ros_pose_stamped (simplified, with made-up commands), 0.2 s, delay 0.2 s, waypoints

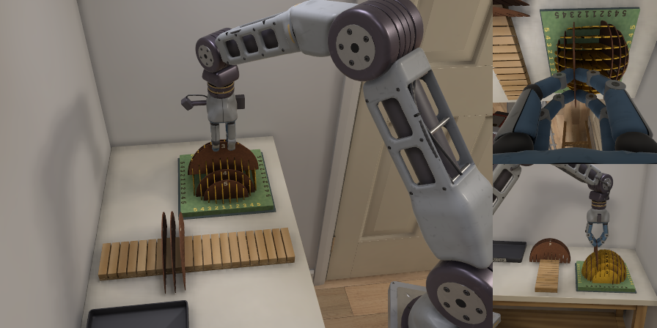R 825 -335 166, 1 -2 -100, 34 -94 3, 0, tips 18 -7 146, 18 6 146, -18 6 146, -18 -6 146. Base. Camera 566 536 854, 17 -75 -64, -97 -23 0
pose: {position: {x: 0.8254, y: -0.3352, z: 0.1656}, orientation: {x: 0.985, y: 0.174, z: 0.001, w: 0.013}}
gripper: {position: 0.0000}
thumb: {thumb_x: 0.0184, thumb_y: -0.0065, thumb_z: 0.1459}
index: {index_x: 0.0184, index_y: 0.0062, index_z: 0.1459}
middle: {middle_x: -0.0184, middle_y: 0.0063, middle_z: 0.1462}
ring: {ring_x: -0.0184, ring_y: -0.0065, ring_z: 0.1457}
base: {forward: 0.0000, left: 0.0000, turn_left: 0.000}

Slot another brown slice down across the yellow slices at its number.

pose: {position: {x: 0.8252, y: -0.3355, z: 0.1410}, orientation: {x: 0.985, y: 0.174, z: 0.001, w: 0.012}}
thumb: {thumb_x: 0.0184, thumb_y: 0.0042, thumb_z: 0.1409}
index: {index_x: 0.0184, index_y: -0.0086, index_z: 0.1383}
middle: {middle_x: -0.0184, middle_y: -0.0088, middle_z: 0.1391}
ring: {ring_x: -0.0184, ring_y: 0.0084, ring_z: 0.1382}
base: {forward: 0.0001, left: 0.0000, turn_left: 0.000}
